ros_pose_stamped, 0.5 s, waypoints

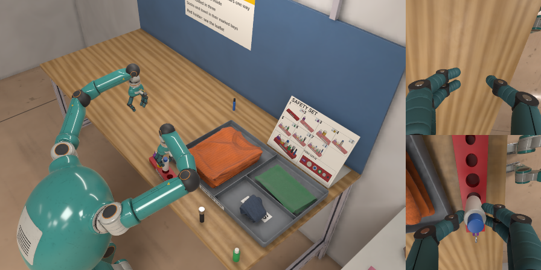R 488 -13 111, 1 18 -98, -99 14 2, 25, tips 0 -21 145, 12 21 147, -12 21 147. L 580 364 181, 0 0 -100, -99 -11 0, 42, tips 0 30 146, 12 -29 147, -12 -29 147. Base. Camera -203 -1139 1488, 47 57 -68, 77 -64 -1
right_pose: {position: {x: 0.4884, y: -0.0134, z: 0.1106}, orientation: {x: -0.652, y: 0.753, z: 0.065, w: 0.063}}
right_gripper: {position: 0.0247}
right_thumb: {thumb_x: 0.0000, thumb_y: -0.0208, thumb_z: 0.1450}
right_index: {index_x: 0.0115, index_y: 0.0212, index_z: 0.1467}
right_middle: {middle_x: -0.0115, middle_y: 0.0208, middle_z: 0.1465}
left_pose: {position: {x: 0.5803, y: 0.3641, z: 0.1806}, orientation: {x: -0.743, y: 0.669, z: 0.003, w: 0.000}}
left_gripper: {position: 0.0418}
left_thumb: {thumb_x: 0.0000, thumb_y: 0.0298, thumb_z: 0.1457}
left_index: {index_x: 0.0115, index_y: -0.0291, index_z: 0.1465}
left_middle: {middle_x: -0.0115, middle_y: -0.0291, middle_z: 0.1467}
base: {forward: 0.0000, left: 0.0000, turn_left: 0.000}

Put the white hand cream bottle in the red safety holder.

right_pose: {position: {x: 0.4880, y: -0.0116, z: 0.1009}, orientation: {x: -0.652, y: 0.753, z: 0.065, w: 0.064}}
right_gripper: {position: 0.0097}
right_thumb: {thumb_x: 0.0000, thumb_y: -0.0020, thumb_z: 0.1375}
right_index: {index_x: 0.0115, index_y: 0.0062, index_z: 0.1417}
right_middle: {middle_x: -0.0115, middle_y: 0.0059, middle_z: 0.1415}
left_pose: {position: {x: 0.5802, y: 0.3642, z: 0.1806}, orientation: {x: -0.744, y: 0.669, z: 0.003, w: 0.000}}
left_gripper: {position: 0.0417}
left_thumb: {thumb_x: 0.0000, thumb_y: 0.0293, thumb_z: 0.1456}
left_index: {index_x: 0.0115, index_y: -0.0287, index_z: 0.1465}
left_middle: {middle_x: -0.0115, middle_y: -0.0293, middle_z: 0.1467}
base: {forward: 0.0000, left: 0.0001, turn_left: 0.000}
